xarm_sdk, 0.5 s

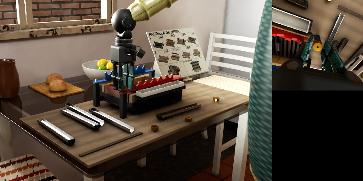R 727 -111 167, 0 1 -100, 9 100 1, 34. Base. Camera -75 756 515, 62 -73 -30, -76 -65 2
arm.set_servo_cartesian([727.3, -111.2, 166.9, 179.6, 0.2, 174.7])
arm.set_gripper_position(261)
base.move(0.0, 0.0, 0.0)

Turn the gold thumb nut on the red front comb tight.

arm.set_servo_cartesian([726.8, -111.7, 166.0, 179.8, 0.3, 216.1])
